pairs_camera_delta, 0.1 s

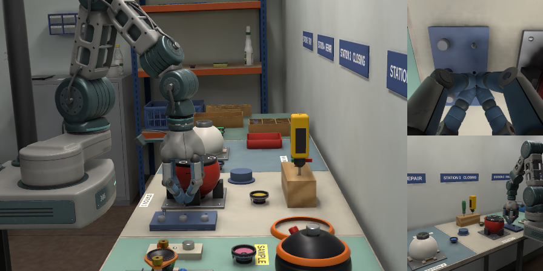R -46 141 1324, 4 98 20, 76 -16 64, 4, tips 0 -10 158, 13 0 158, 0 13 158, -11 0 157. Base. Camera 467, -4 -98 -20

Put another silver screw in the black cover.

position x=+1 y=-36 z=+0 rotation rx=-0.1 ry=+0.0 rz=+0.0 grip=-4 thumb thumb_x=+0 thumb_y=+7 thumb_z=-3 index index_x=-11 index_y=+0 index_z=-5 middle middle_x=+0 middle_y=-12 middle_z=-6 ring ring_x=+9 ring_y=+0 ring_z=-5 | base forward=+0 left=+0 turn_left=+0.0
